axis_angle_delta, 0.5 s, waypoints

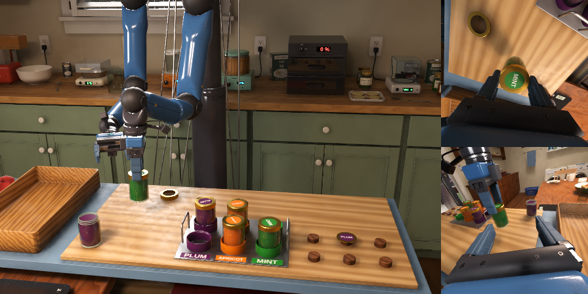R 464 225 164, 43 89 -16, 90 -43 2, 86. L 467 383 159, 4 1 -100, 59 81 4, 59. Base. Camera 1115 1539 731, -60 -71 -36, -76 65 -2

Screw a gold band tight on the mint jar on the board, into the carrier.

right position: -5.5 7.4 -6.0; rotation: 0.10 -0.25 0.96 5.9
left position: -3.8 -3.6 -0.8; rotation: -0.03 -0.03 1.00 29.6; gripper: 5.0
base: 0.0 0.0 0.0
